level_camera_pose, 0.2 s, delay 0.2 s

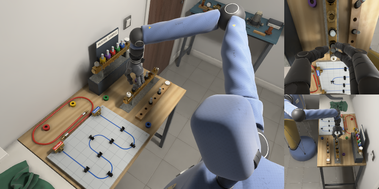R 37 953 928, 1 100 0, 76 -1 -65, 16, tips 0 -20 176, 15 19 178, -15 19 178. Camera 1118, 7 75 66, 100 -9 0
R509738482501600500576499435016t500500500i500500500m500500500

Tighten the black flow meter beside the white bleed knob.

R509738481501600500599499511017
